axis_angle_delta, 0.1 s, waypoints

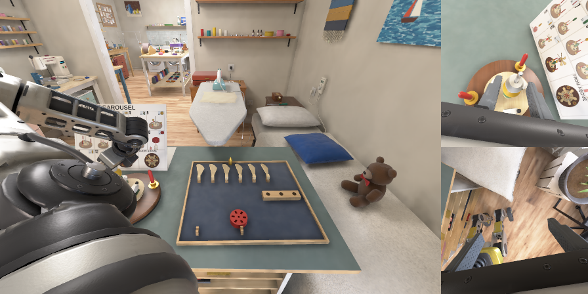R 300 -319 455, 0 0 -100, 0 -100 0, 110. L 109 625 177, -33 61 -72, 88 47 -1, 43. Base. Head 50 34. Camera 97 68 539, 53 63 -56, 77 -64 0

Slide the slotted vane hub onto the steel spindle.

right position: -0.1 -0.1 0.0
left position: 1.7 -2.8 0.6; rotation: 0.87 -0.17 -0.47 0.4; gripper: 4.8
base: 0.0 0.0 0.0
head: -0.5 0.0
